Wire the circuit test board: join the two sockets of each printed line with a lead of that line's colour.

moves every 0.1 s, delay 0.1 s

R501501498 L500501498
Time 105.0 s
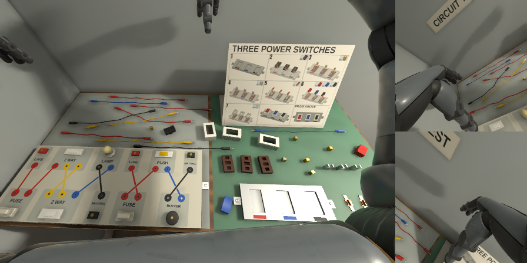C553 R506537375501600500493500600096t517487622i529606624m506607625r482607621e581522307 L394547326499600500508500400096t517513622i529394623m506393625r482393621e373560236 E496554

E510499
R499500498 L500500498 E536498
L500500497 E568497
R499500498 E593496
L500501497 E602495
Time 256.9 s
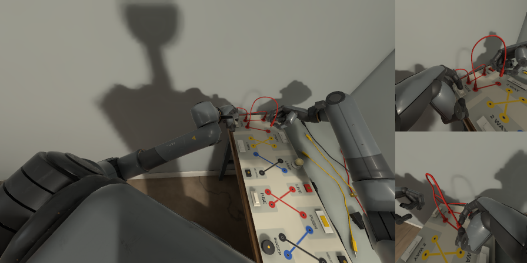C551 R578623358429568481487514598000t517534607i525555609m506545563r486543556e593589255 L537622356552585495479507402010t517472607i526435609m506457575r487460567e425612296 E528552

hold
hold
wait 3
L498500500
R499500498
hold
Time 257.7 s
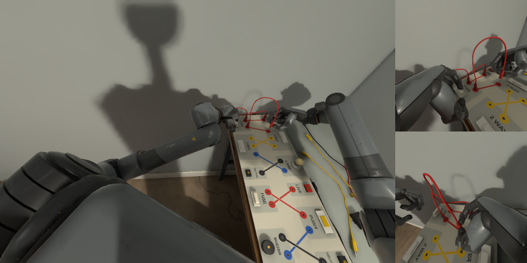C551 R578624358427566480487516598000t517534607i525555609m506545563r486543556e592589256 L537623356553585495480507402010t517472607i526435609m506457575r487460567e425613295 E528552

hold
hold
R498504499t502505498i500494495
R499508500501500500500
R499509499t502506498i500493496
R499507499t501507498
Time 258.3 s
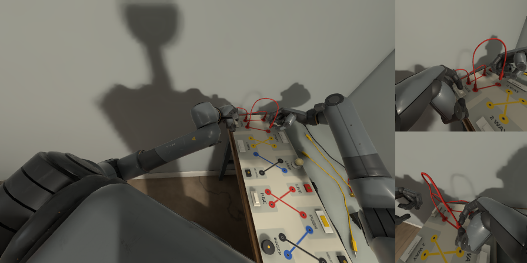C551 R578625359427566480487515598000t517533608i525554608m506545563r486543556e591589256 L537622356553585495480507402010t517472607i526435609m506457575r487460567e425613295 E528552

R500506498
R500504499
R499504498
R498503498500500498500
R498502498502500494500
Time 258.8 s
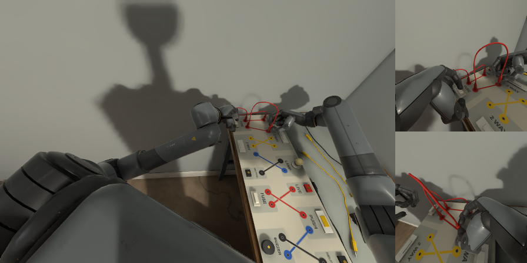C551 R579628359427565481487515598000t517533608i525554608m506545563r486543556e590589258 L537622356553585495480507402010t517472607i526435609m506457575r487460567e425613295 E528552

R499500498503500490500
R499500498504500489500
R499500499504500490500
R499500499502500493500
hold
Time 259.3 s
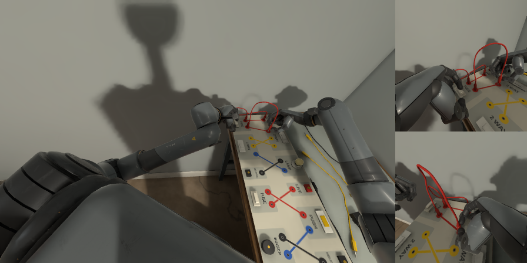C551 R579629359438577485489511599000t517533609i525554608m506545563r486543556e592591254 L537622356553585495480507402010t517472607i526435609m506457575r487460567e425613295 E528552

Rt502507496
hold
Rt502506497i500495497
Rt501502499i500498499
Rt500499500i500501500
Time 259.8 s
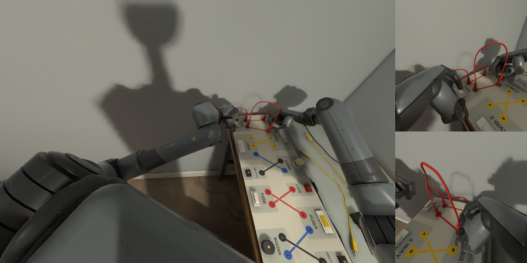C551 R579629359440578485489511599000t517533608i525554608m506545563r486543556e592591253 L537622356553585495480507402010t517472607i526435609m506457575r487460567e425613295 E528552

Ri500502500
Rt500498500i500503500
Rt500497500i500503500
Rt500496500i500504500
Rt500498500i500504500m500499502r500499502
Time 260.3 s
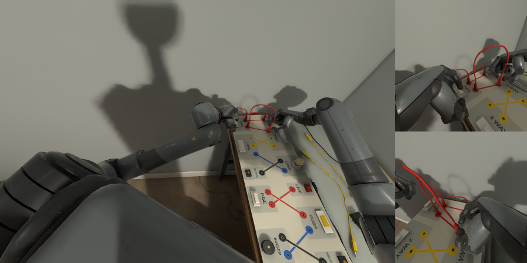C551 R579629359440578485489511599003t517531608i525557608m506545563r486543556e592591253 L537622356553585495480507402010t517472607i526435609m506457575r487460567e425613295 E528552

Rm500499505r500498504
Rt500501500m500499505r500499504
Rm500500504r500499504
Rm500500503r500500503
Rm500500503r500500503
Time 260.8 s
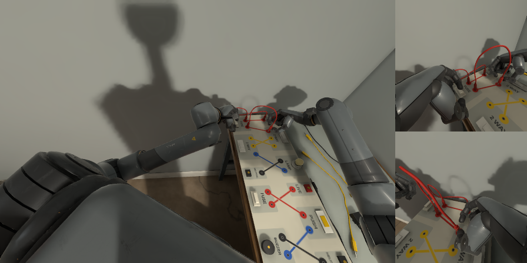C551 R579629359440578485489511599006t517530608i525561608m506544569r487541561e592591253 L537622356553585495480507402010t517472607i526435609m506457575r487460567e425613295 E528552

R499499499t500501499r500500502
R498498499500500498500i500501500m500500502r500499502
R498497498502500494500m500500502r500499502
R498497498503501491500m500500502r500500502
R497496498503501490500
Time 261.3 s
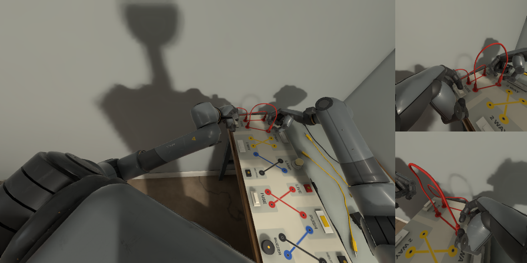C551 R579628359443581486489510599005t517531608i525561608m506544573r487540565e593591252 L537622356553585495480507402010t517472607i526435609m506457575r487460567e425613295 E528552

R497496498503500489500m500500501
R497495498504500486500
R496494498505500483500
R496494498506500482500
R495495498505500484500
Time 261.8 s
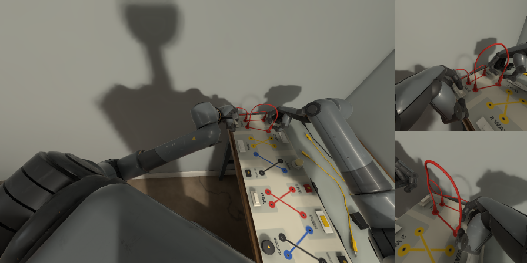C551 R579626359464593493492504600005t517531607i525561608m506544574r487541566e595592248 L537622356553585495480507402010t517472607i526435609m506457575r487460567e425613295 E528552

R496497499503500490500
Rm500500501r500500501
hold
hold
hold
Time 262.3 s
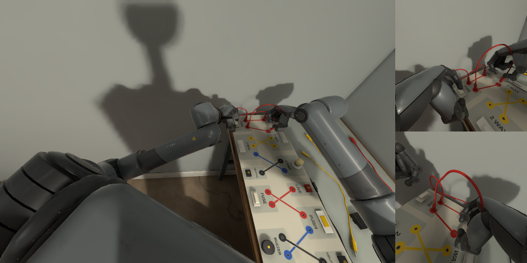C551 R579625359479598498493500600005t517531607i525561608m506544575r487541566e596592247 L537622356553585495480507402010t517472607i526435609m506457575r487460567e425613295 E528552

hold
R498501499
hold
hold
hold
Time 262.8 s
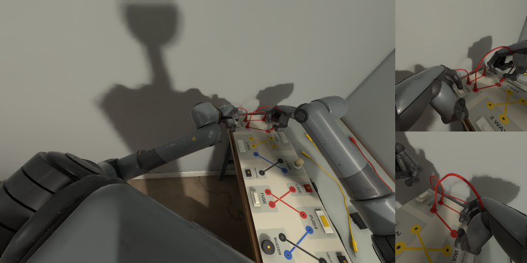C551 R579625359478598498493500600005t517531607i525561608m506544575r487541567e596593247 L537622356553585495480507402010t517472607i526435609m506457575r487460567e425613295 E528552

hold
hold
R498500499
hold
hold
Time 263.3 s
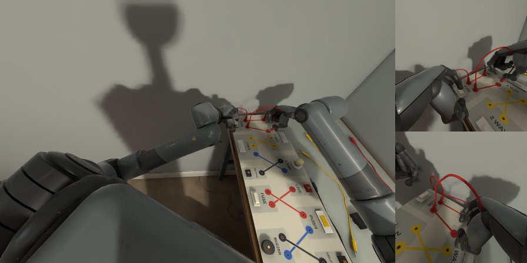C551 R579625359478598498492500600005t517531607i525561608m506544575r487541567e596593246 L537622356553585495480507402010t517472607i526435609m506457575r487460567e425613295 E528552

R498501499
R498501498t500495500i500505500
R498500497498500499500
R499499495496500499500
R501499493494499498500
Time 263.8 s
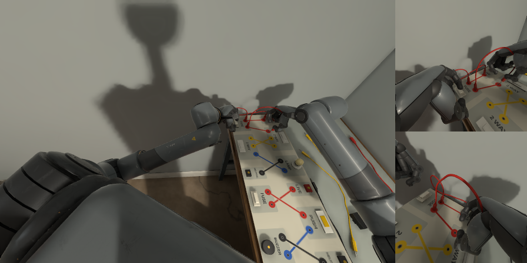C551 R579625359479598497493501600011t517527607i526565608m506544575r487541567e596592246 L537622356553585495480507402010t517472607i526435609m506457575r487460567e425613295 E528552

R502500492493499496500
R504500491494500495500
R506500493495500494500
R507500497498500493500
R506500500500499493500
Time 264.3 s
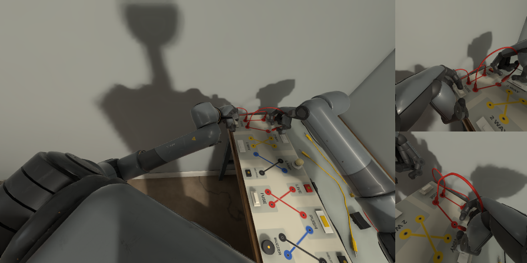C551 R582624355486598487493512599012t517526607i526566608m506544575r487541567e598589248 L537622356553585495480507402010t517472607i526435609m506457575r487460567e425613295 E528552

R505500501501499493500
R504500501502500495500
R501500500501500498500
hold
R498501500
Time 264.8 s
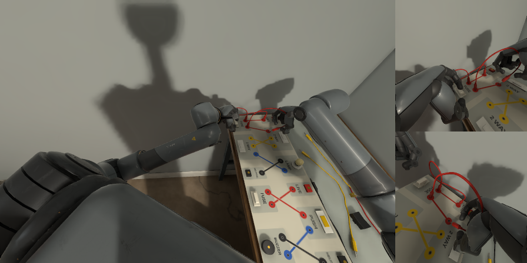C551 R585624355495599489493511599012t517526607i526566608m506544575r487541567e598588248 L537622356553585495480507402010t517472607i526435609m506457575r487460567e425613295 E528552

hold
hold
R498500499
hold
hold
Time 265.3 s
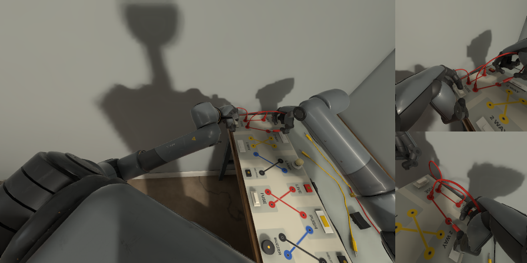C551 R585624355495599488493511599012t517526607i526566608m506544575r487541567e598588248 L537622356553585495480507402010t517472607i526435609m506457575r487460567e425613295 E528552

hold
hold
hold
hold
hold
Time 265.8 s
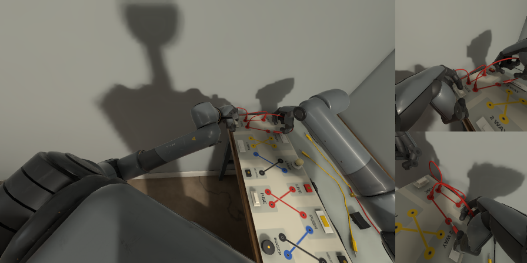C551 R585624355495599488493511599012t517526607i526566608m506544575r487541567e598588248 L537622356553585495480507402010t517472607i526435609m506457575r487460567e425613295 E528552

R497499498501501500500t500497500i500503500
R495499496501501501500t501492501i501508501
R492499492502502502500t500488503i501513504e505501490
R490499489503503503500t500484510i501516511
R488498486503503503500t499485514i501516515
